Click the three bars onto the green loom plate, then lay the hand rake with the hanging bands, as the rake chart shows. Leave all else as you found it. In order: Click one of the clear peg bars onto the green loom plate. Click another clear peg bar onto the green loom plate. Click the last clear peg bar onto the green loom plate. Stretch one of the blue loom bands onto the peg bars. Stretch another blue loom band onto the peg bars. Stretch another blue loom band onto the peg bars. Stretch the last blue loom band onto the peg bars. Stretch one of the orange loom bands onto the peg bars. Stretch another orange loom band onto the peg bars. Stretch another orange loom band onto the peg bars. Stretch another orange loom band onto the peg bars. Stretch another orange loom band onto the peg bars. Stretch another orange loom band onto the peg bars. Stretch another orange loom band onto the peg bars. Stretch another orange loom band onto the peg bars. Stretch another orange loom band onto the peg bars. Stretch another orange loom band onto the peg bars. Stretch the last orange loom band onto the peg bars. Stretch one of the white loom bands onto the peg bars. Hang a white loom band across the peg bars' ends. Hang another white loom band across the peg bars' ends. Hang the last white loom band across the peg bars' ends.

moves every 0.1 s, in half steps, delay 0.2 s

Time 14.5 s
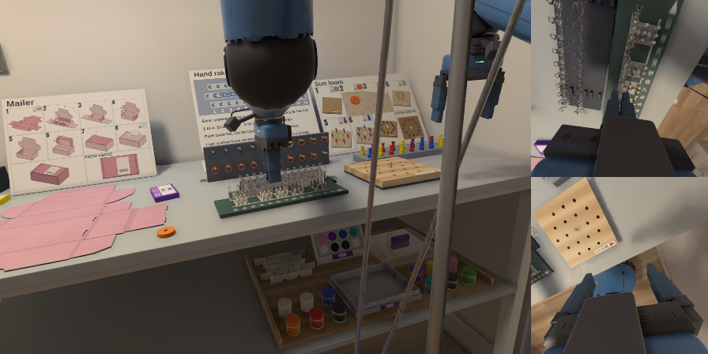C517 R605526414501599514600500498094e609495331 L501553415500600500529500404007e502495335

L499500499500500500508
hold
hold
hold
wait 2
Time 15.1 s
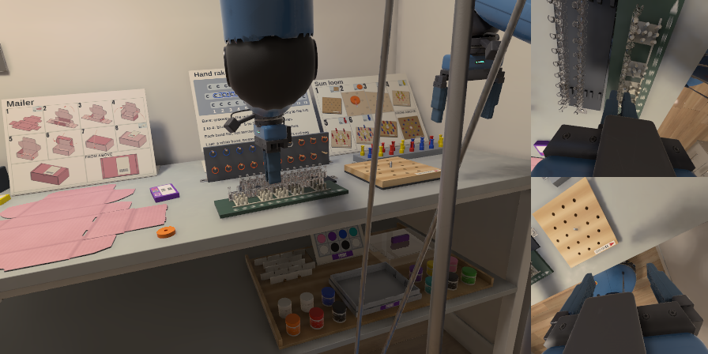C517 R605526414501599514600500498094e609495331 L501554415500600500529500404015e502495335

L500498500
L500490500
L500482500
L500486500
hold
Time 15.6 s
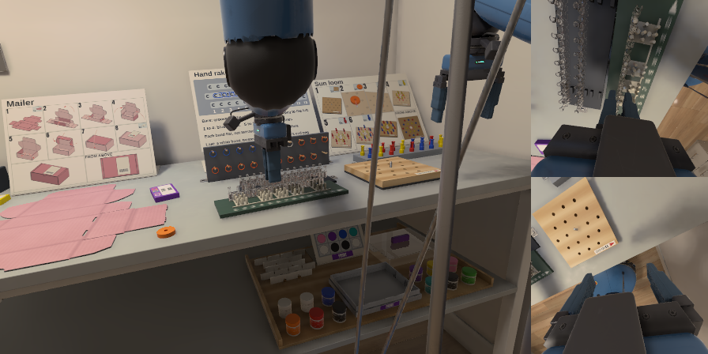C517 R605526414501599514600500498094e609495331 L501552415500600500529500404015e502495335

hold
L500500500500500500497
hold
hold
L501500499500500500497
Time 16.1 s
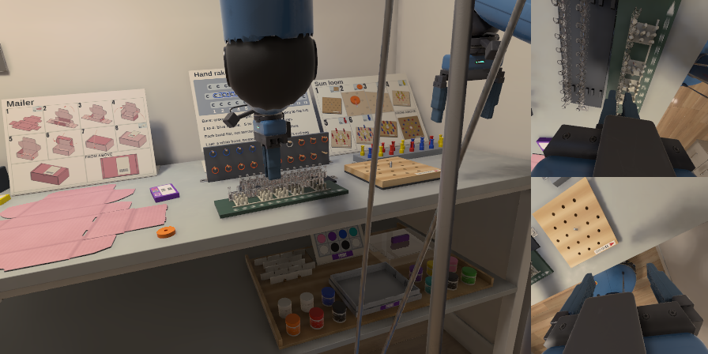C517 R605526414501599514600500498094e609495331 L501551415500600500529500404015e502495335

hold
L500498500500500500497
hold
L500500500
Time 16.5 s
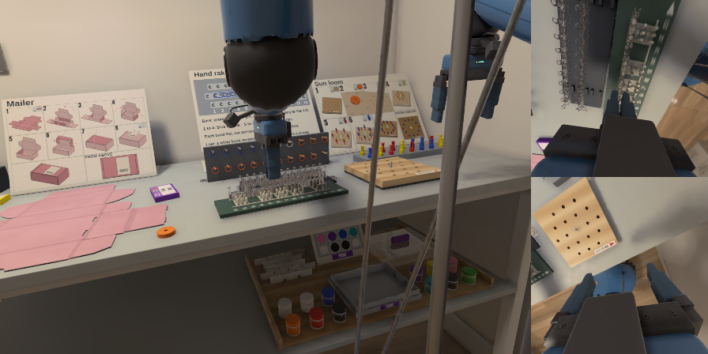C517 R605526414501599514600500498094e609495331 L501551415500600500529500404001e502495335

hold
L500506500
L500510500
L500510500
L500508500
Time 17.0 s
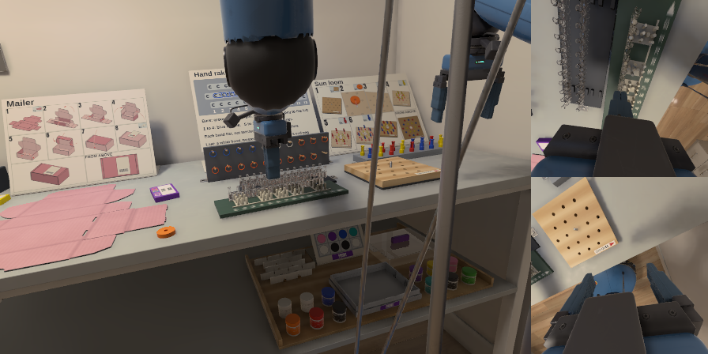C517 R605526414501599514600500498094e609495331 L501552415500600500529500404000e502495335

L500510500
L500514500
L500518500
L500520500
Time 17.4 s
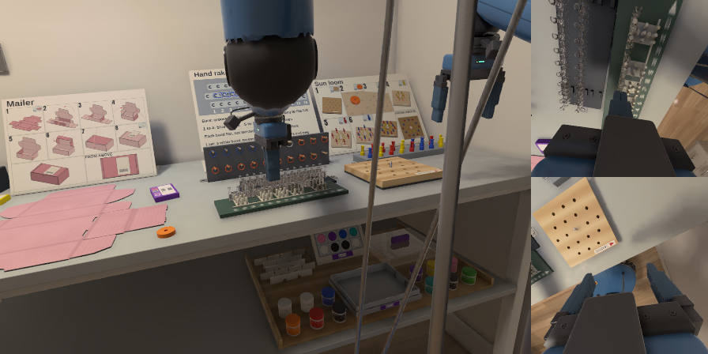C517 R605526414501599514600500498094e609495331 L501552415500600500529500404000e502495335

hold
L500520500
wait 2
L500498500
L504480504500500500520
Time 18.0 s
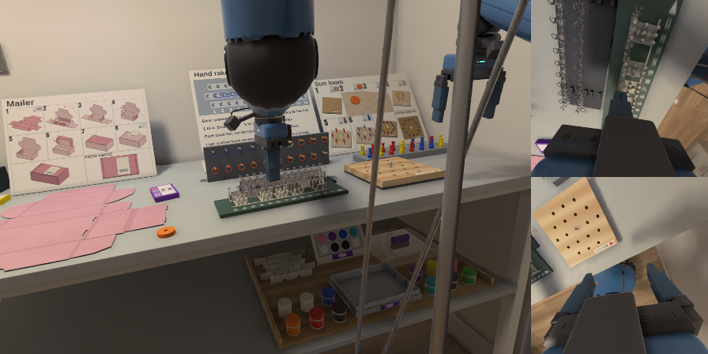C517 R605526414501599514600500498094e609495331 L501553415500600501529501404000e502495336

L520474531500502500500
L535482552500504500500
L537494555500504500500
L531500545500504500500
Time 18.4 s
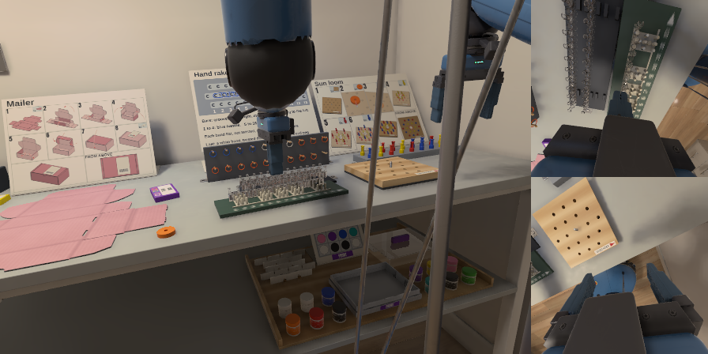C517 R605526414501599514600500498094e609495331 L504549420500600500528500404008e502495338

L517500525
hold
hold
hold
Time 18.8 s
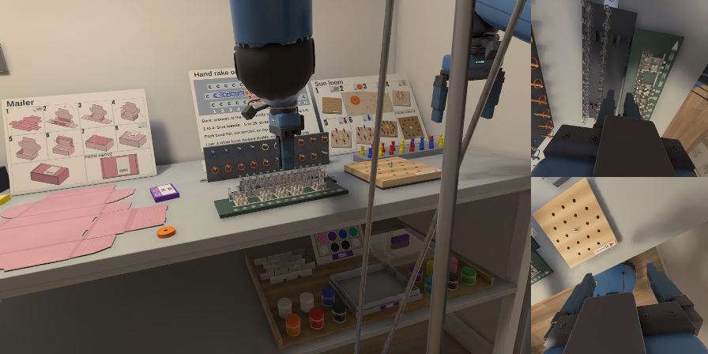C517 R605526414501599514600500498094e609495331 L509549428500600500526500403020e503493348

hold
hold
hold
hold
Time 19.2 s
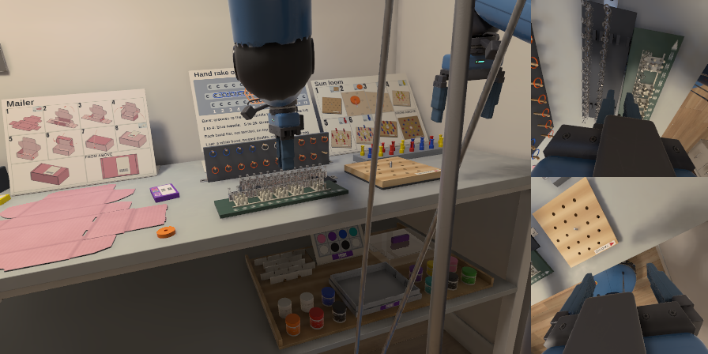C517 R605526414501599514600500498094e609495331 L509549427500600500526500404020e503493348

hold
hold
hold
L495504515
L492510529
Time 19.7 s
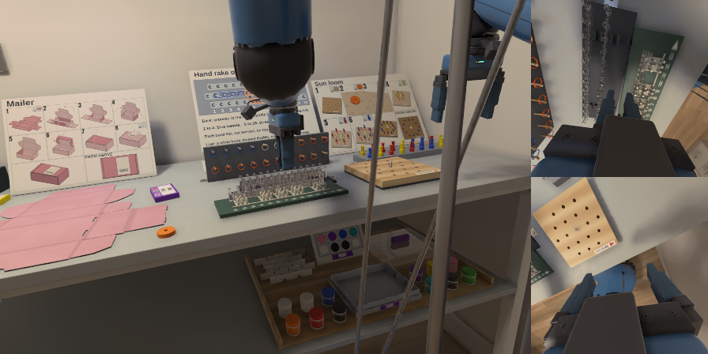C517 R605526414501599514600500498094e609495331 L509549427500600500526500404020e503493348

L489512535
L489514538
L490516528
L494516517
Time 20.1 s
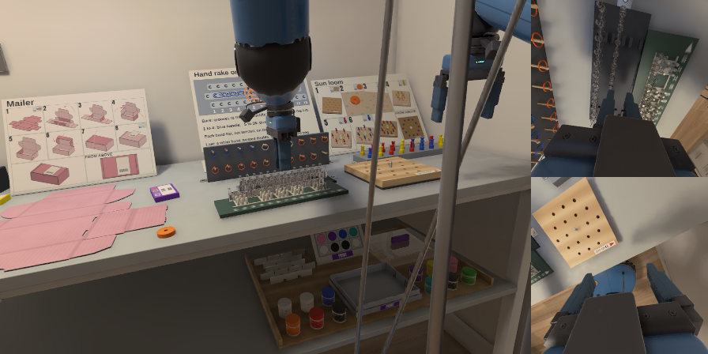C517 R605526414501599514600500498094e609495331 L507551434500600500526500404020e503492353

L498516507
L501514501500500500500
L500508500
hold
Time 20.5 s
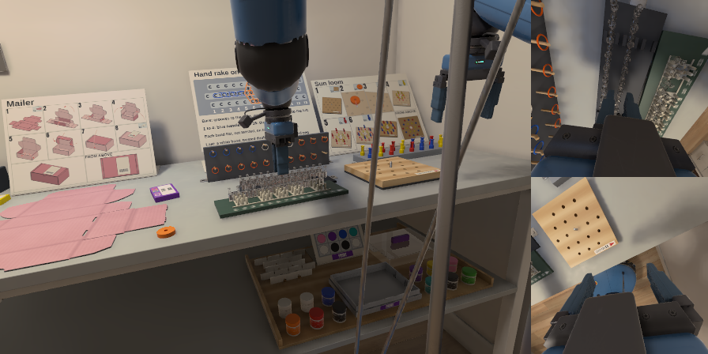C517 R605526414501599514600500498094e609495331 L506555437500600500526500403020e503490357

hold
L500500500500500500492
hold
hold
L500498500
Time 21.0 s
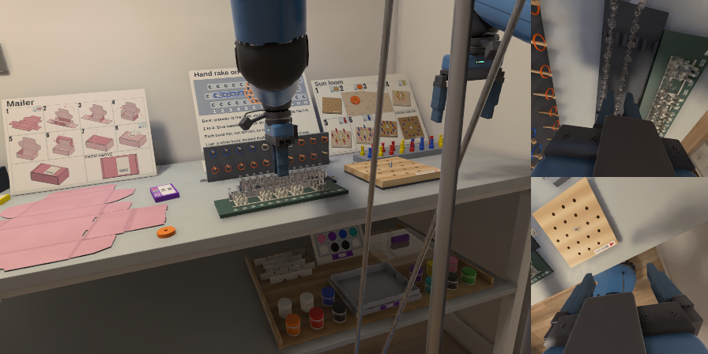C517 R605526414501599514600500498094e609495331 L506556437500600500526500403020e503490358

L500498500500500500495
hold
L500500500500500500497
hold
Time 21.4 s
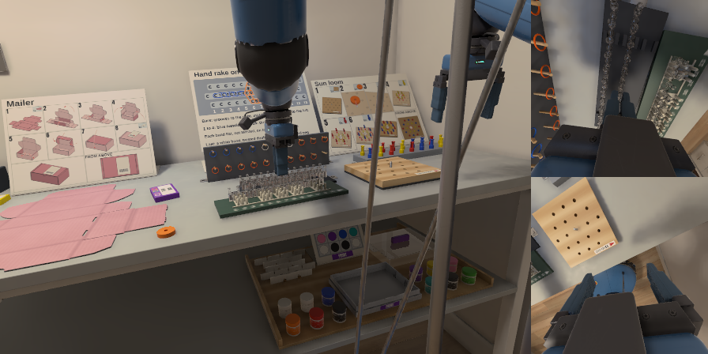C517 R605526414501599514600500498094e609495331 L506556437500600500526500403007e503490358

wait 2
L500480500
L501460499
L502450493
L503450486500498500500
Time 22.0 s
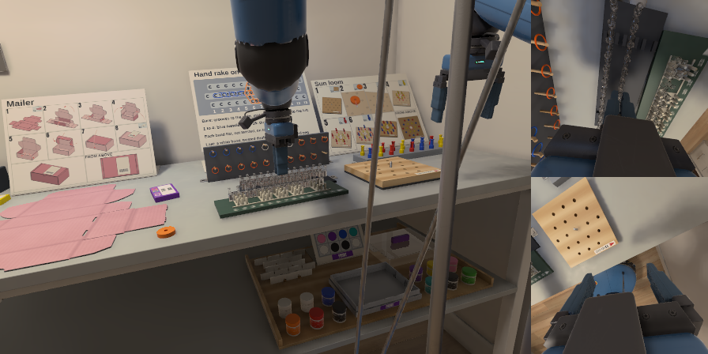C517 R605526414501599514600500498094e609495331 L506554437500600500526500403007e503490358

L507468472500488500500
L509488462500474500500
L506498468500456500500
L504498478500444500500
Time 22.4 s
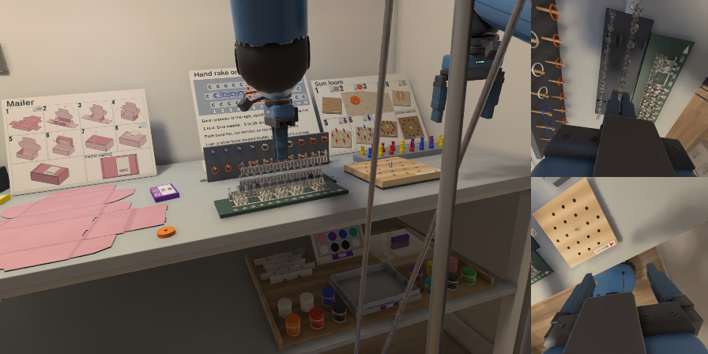C517 R605526414501599514600500498094e609495331 L507545434500600500530500405007e503491354

L502498482499438499500
L499498484499436499500
L498500483499434501500
L501498483499434501500
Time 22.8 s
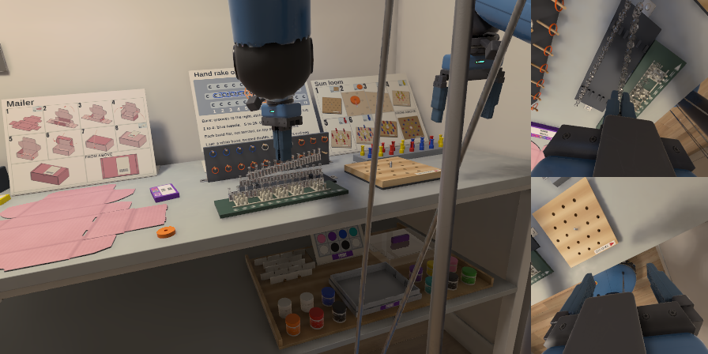C517 R605526414501599514600500498094e609495331 L508544428500600500565500424007e503493349

L501498483500436500500
L501498483500436500500
L499498484500436500500
L499498484500434500500
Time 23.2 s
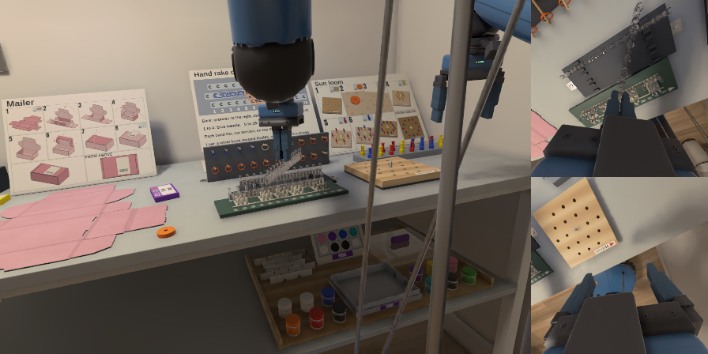C517 R605526414501599514600500498094e609495331 L508544425500600500591500459007e503494345

L501498483500434500500
L501498483500436500500
L501498483500436500500
L499498484500436500500
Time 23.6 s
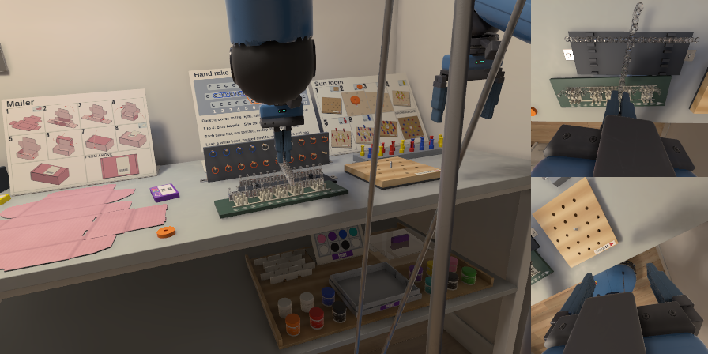C517 R605526414501599514600500498094e609495331 L508543421500600500599500514007e503494342

L501498483500436500500
L501498483500434500500
L499498484500434500500
L499500484500436500500
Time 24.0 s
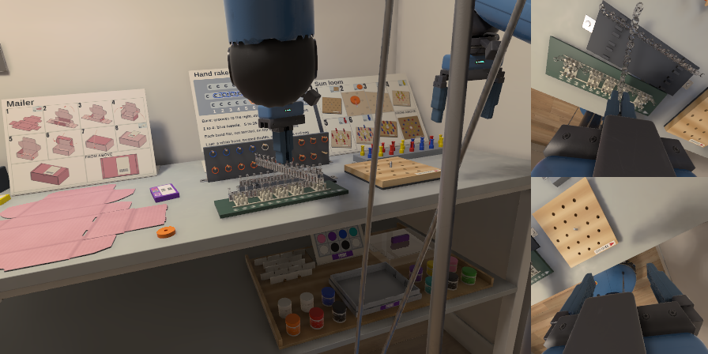C517 R605526414501599514600500498094e609495331 L508543417500600500580500560007e503495338

L499498484500436500500
L501498483500434500500
L501498483500434500500
L501498483500436500500
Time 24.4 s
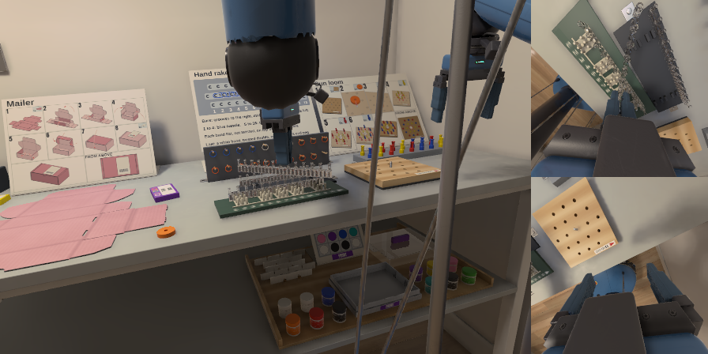C517 R605526414501599514600500498094e609495331 L508543414500600500541500591007e502495335

L501498486500436500500
L501502486500440500500
L500510489500458500500
L499516493500478500500
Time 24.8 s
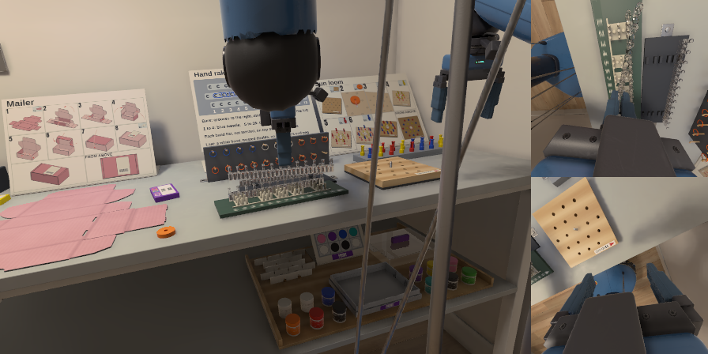C517 R605526414501599514600500498094e609495331 L508542410500600500492500600007e502495331

L500512497500490500500
hold
hold
L500500500
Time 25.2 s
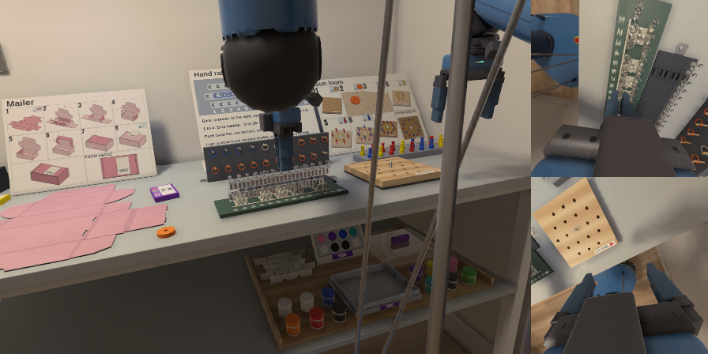C517 R605526414501599514600500498094e609495331 L508545409500600500471500596007e502495329

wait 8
L500504500
L500508500
L500510500
L500512500
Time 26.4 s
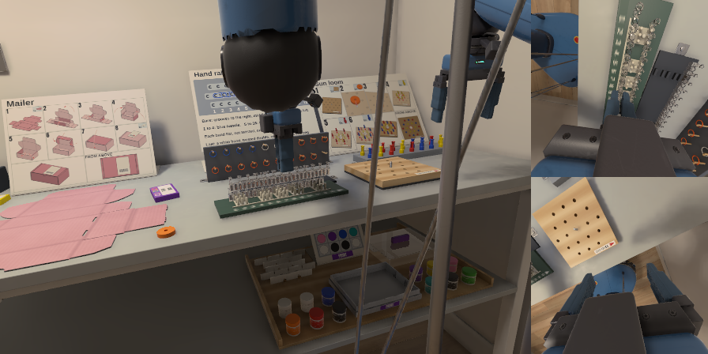C517 R605526414501599514600500498094e609495331 L508546409500600500471500596007e502495329

L501510499
L501510499
L500510500
L500510500
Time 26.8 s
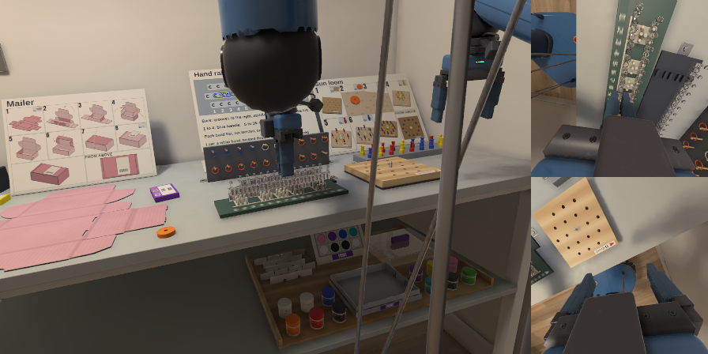C517 R605526414501599514600500498094e609495331 L508548409500600500471500596007e502495329

L500510500
L500510500
L500510500
L500500500
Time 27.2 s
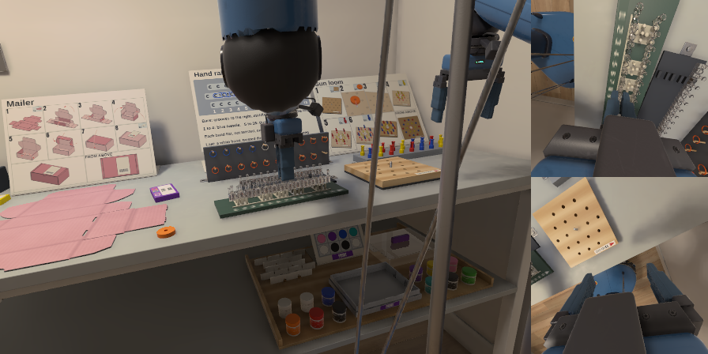C517 R605526414501599514600500498094e609495331 L508550409500600500471500596007e502495329

hold
hold
hold
hold
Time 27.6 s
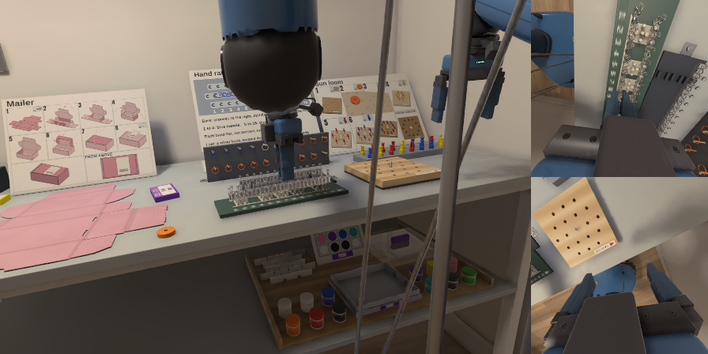C517 R605526414501599514600500498094e609495331 L508550409500600500471500596007e502495329

hold
hold
hold
hold
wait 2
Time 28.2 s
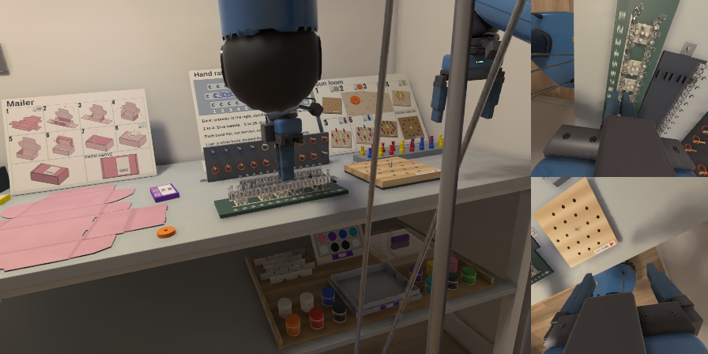C517 R605526414501599514600500498094e609495331 L508550409500600500471500596007e502495329

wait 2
L499502501
L499504501
L500506500
L501506499
hold
L500504497
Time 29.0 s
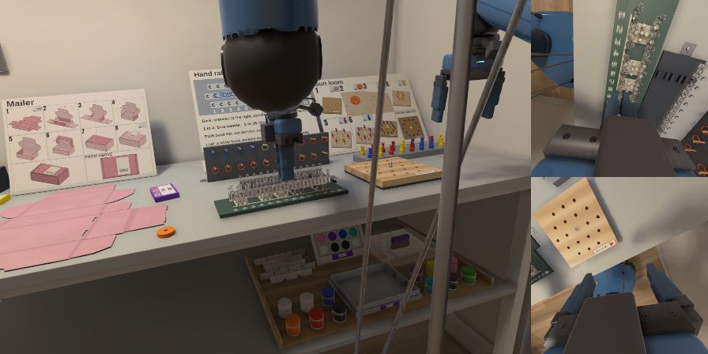C517 R605526414501599514600500498094e609495331 L508550409500600500471500596007e502495329

hold
L499504499500500500500
hold
hold
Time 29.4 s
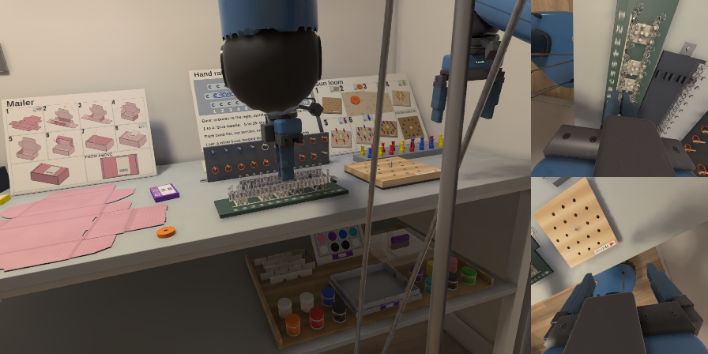C517 R605526414501599514600500498094e609495331 L508550409500600500471500596007e502495329

L499504501
L500504500
L501504499
L503504497
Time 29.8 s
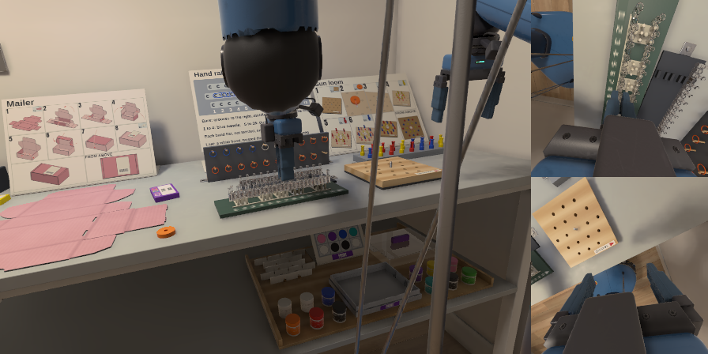C517 R605526414501599514600500498094e609495331 L508550409500600500471500596007e502495329

L502504496
L499504496
L499502499
L499502499
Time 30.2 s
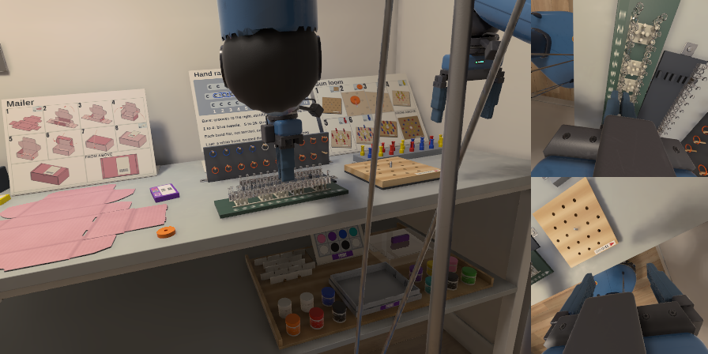C517 R605526414501599514600500498094e609495331 L508551409500600500471500596007e502495329

L500502500
hold
hold
hold
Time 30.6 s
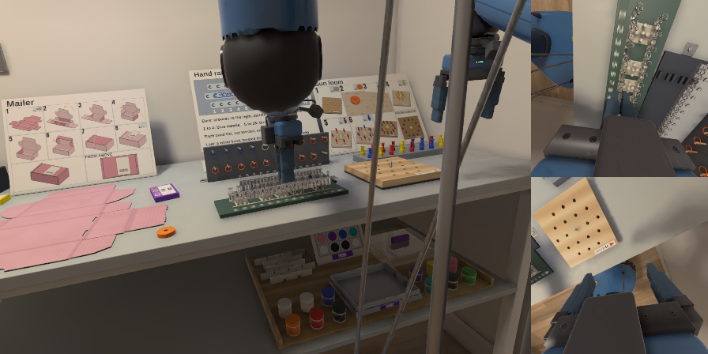C517 R605526414501599514600500498094e609495331 L508551409500600500471500596007e502495329

L500502500
L500504500
L499506499500502500500
L499508499
hold
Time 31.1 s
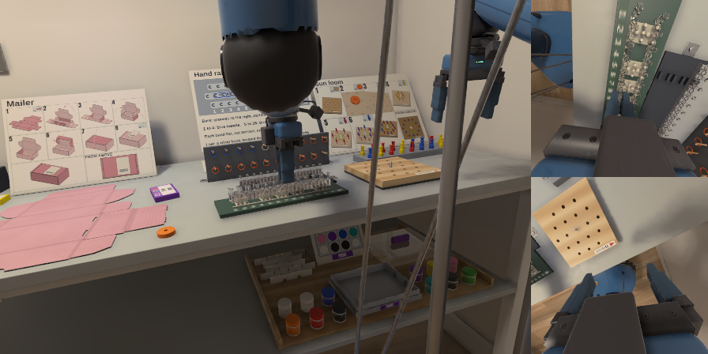C517 R605526414501599514600500498094e609495331 L508552409500600500471500596007e502495329

hold
hold
L499500499500500500508
hold
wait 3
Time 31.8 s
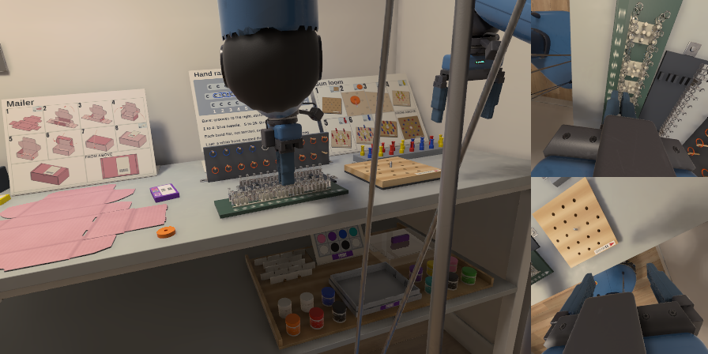C517 R605526414501599514600500498094e609495331 L508553409500600500471500596007e502495329

L500500500
L501498501
L501490501
L500486500500500500497
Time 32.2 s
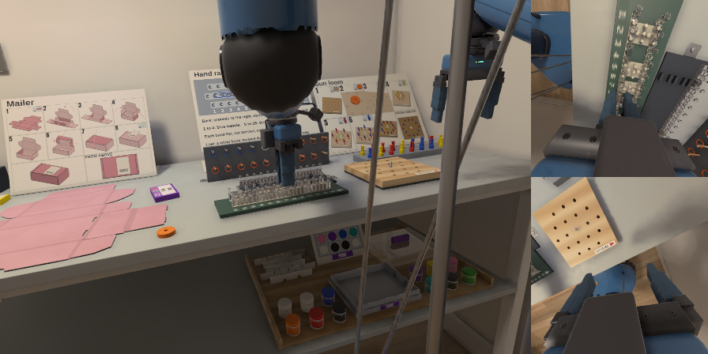C517 R605526414501599514600500498094e609495331 L508553408500600500471500596015e502495328

hold
L500498497
L501498499500500500497
L500498500
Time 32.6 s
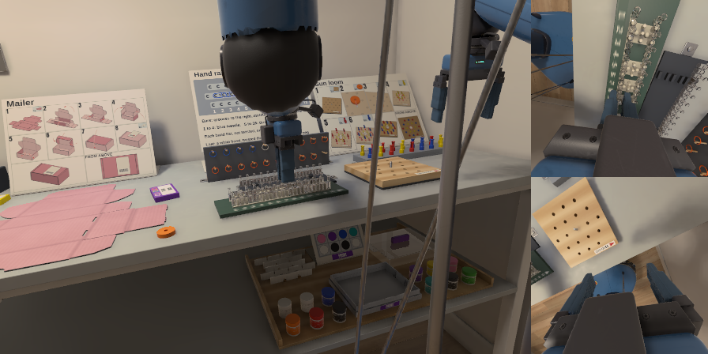C517 R605526414501599514600500498094e609495331 L508551409500600500471500596012e502495329

L500500500500500500497
hold
L500500500
L500502500
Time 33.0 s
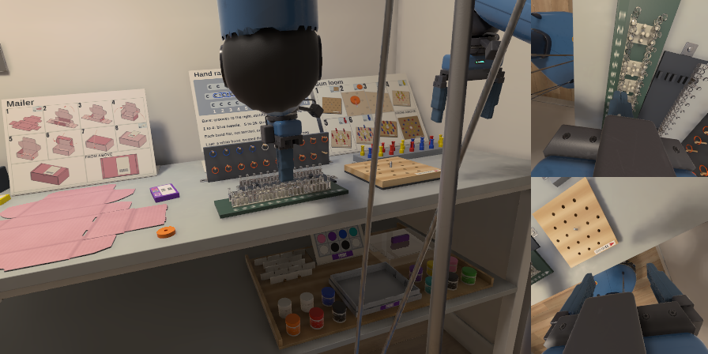C517 R605526414501599514600500498094e609495331 L508551408500600500471500596000e502495328

L500506500
L500510500
L500510500
L500508500
L500512500
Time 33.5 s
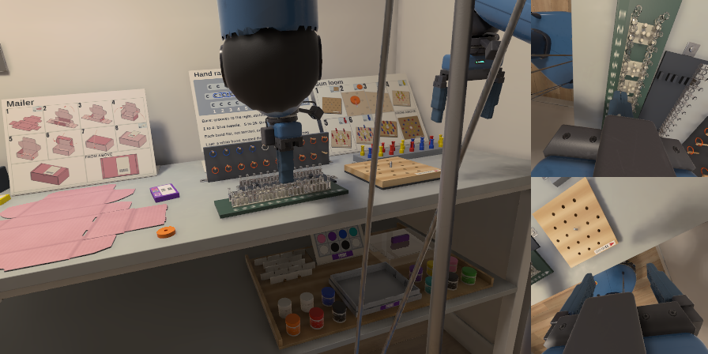C517 R605526414501599514600500498094e609495331 L508552408500600500471500596000e502495329

L500516500
L500520500
L500522500
hold
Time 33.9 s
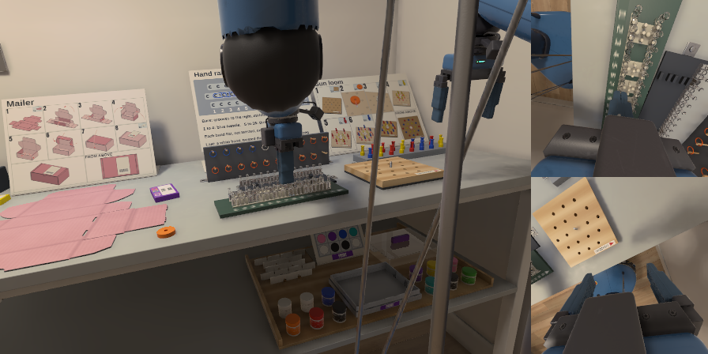C517 R605526414501599514600500498094e609495331 L508552408500600501471499596000e502495329

hold
L500500500
L500480506499500499520
L506474536
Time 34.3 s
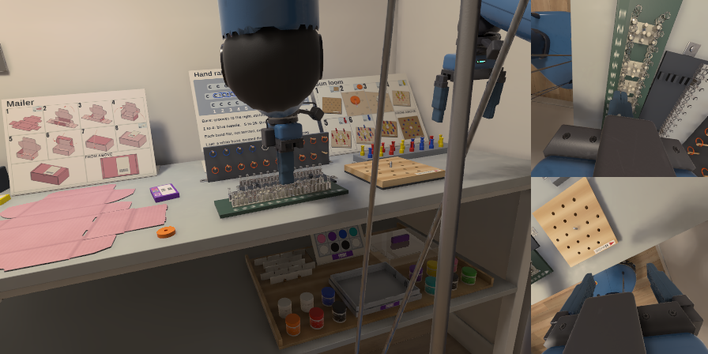C517 R605526414501599514600500498094e609495331 L508553408500600501471499596000e502495329

L511480566500502500500
L515490581500504500500
L516498586500504500500
L512502576
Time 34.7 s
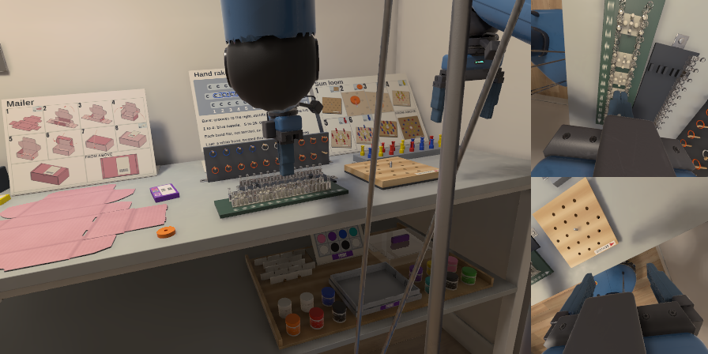C517 R605526414501599514600500498094e609495331 L509549416500600500472500596000e503495336

L509500557500502500500
L504498528
L501498507
hold
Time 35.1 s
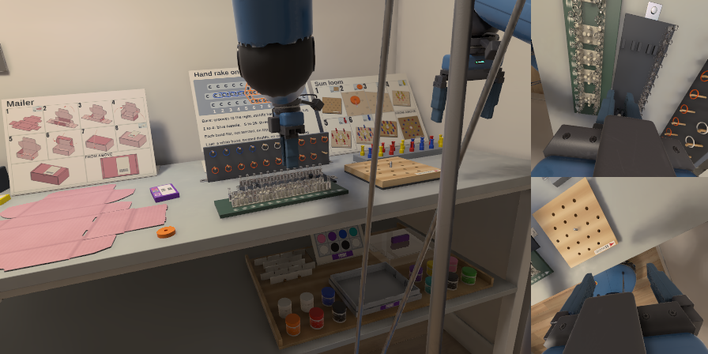C517 R605526414501599514600500498094e609495331 L512549432500600499474501597020e504492353

hold
hold
hold
hold
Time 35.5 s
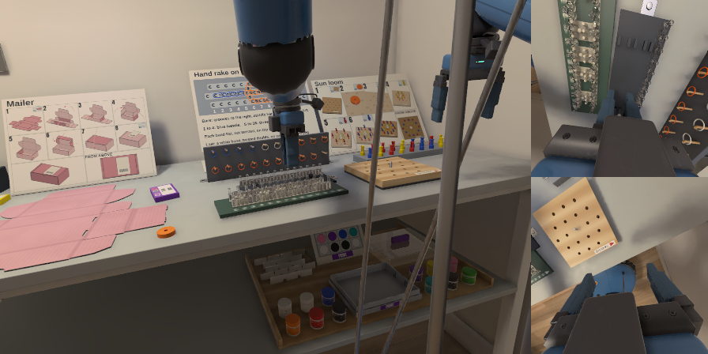C517 R605526414501599514600500498094e609495331 L512549433500600500474500597020e505491354

hold
hold
hold
hold
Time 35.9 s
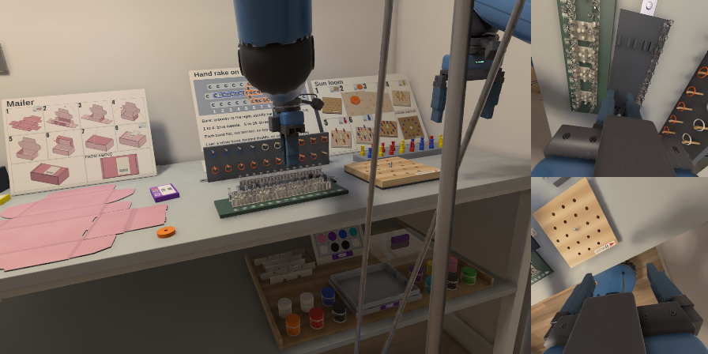C517 R605526414501599514600500498094e609495331 L512549433500600500474500597020e505491354

L494506517
L489510535
L488510543
L488512543
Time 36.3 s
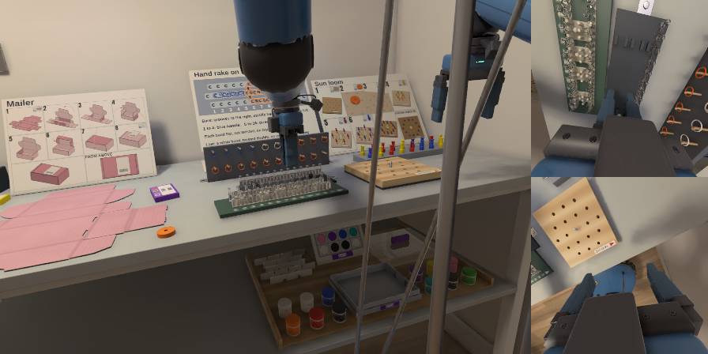C517 R605526414501599514600500498094e609495331 L512550436500600500474500597020e504491355

L489516538
L493516528
L497516514503500500500
L498516504
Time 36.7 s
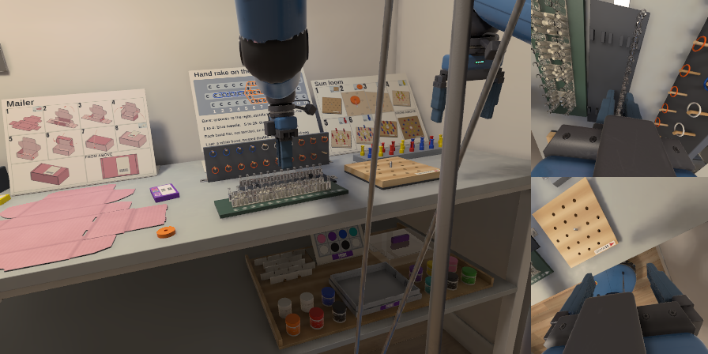C517 R605526414501599514600500498094e609495331 L509553445500600499474501597020e504488365

hold
L500502500
L500500500500500500492
hold
